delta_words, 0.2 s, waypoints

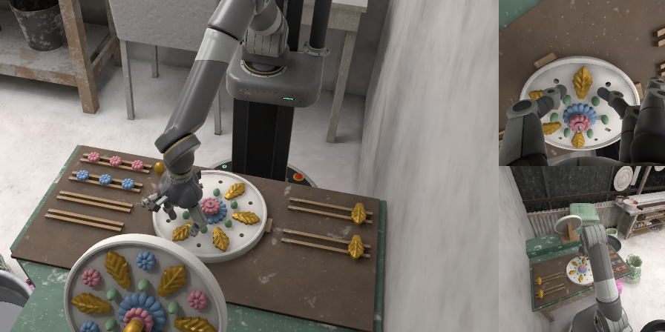R -127 1110 901, 0 100 0, -75 0 66, 56, tips 0 -40 176, 30 117 164, 0 39 178, -30 113 166. Camera 1959, 3 70 71, 100 -4 0

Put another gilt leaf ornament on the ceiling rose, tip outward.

R right 23 up 23 near 2 ccw 2 close 1t500500500i500507494m500499500r500510491
